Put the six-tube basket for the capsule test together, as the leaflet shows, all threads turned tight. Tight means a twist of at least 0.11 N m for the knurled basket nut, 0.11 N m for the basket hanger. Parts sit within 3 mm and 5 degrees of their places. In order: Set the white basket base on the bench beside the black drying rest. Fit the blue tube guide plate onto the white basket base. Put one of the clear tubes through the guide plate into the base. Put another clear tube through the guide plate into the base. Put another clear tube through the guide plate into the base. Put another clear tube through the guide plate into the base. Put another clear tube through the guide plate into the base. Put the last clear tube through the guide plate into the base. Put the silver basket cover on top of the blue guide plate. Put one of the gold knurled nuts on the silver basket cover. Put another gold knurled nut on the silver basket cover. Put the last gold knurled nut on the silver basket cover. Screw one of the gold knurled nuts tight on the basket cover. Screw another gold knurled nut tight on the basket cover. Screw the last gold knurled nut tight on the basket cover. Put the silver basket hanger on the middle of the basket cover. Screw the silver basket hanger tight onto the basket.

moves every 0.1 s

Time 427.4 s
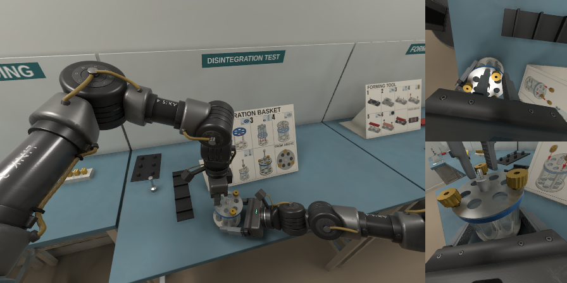C537 R510642335413539529531500595095e625591291 L502623337500600500477500597027e446532330

L499500500500440500500
L500500500500441500500e498506502
L500500500500449500473e499503501
L500500500500487500500
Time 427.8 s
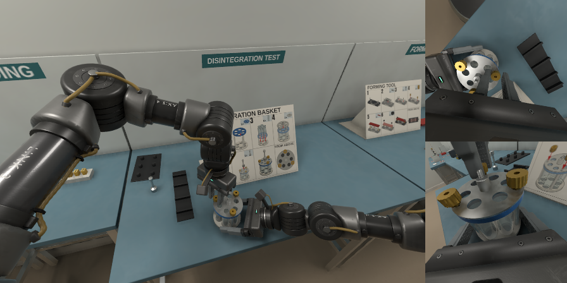C537 R510643335413539529531500595095e625591291 L502623337500600500419500559019e445533330

L500500499500530500500e502490497
L500500500500557500500
L500500500500564500500e505485495
L500500500500565500500
